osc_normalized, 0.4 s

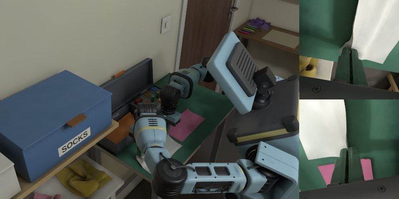R 508 56 42, 0 2 -100, 98 -22 -1, 2. L 552 229 43, 2 11 -99, -97 23 0, 1. Base. Camera 201 1046 966, 30 -75 -59, -91 -41 6

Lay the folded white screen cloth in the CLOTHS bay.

[-0.006, -0.001, 0.050, 0.005, -0.004, 0.000, 0.95, -0.007, 0.003, 0.048, 0.064, -0.019, -0.003, 0.96, 0.000, 0.000, 0.000]
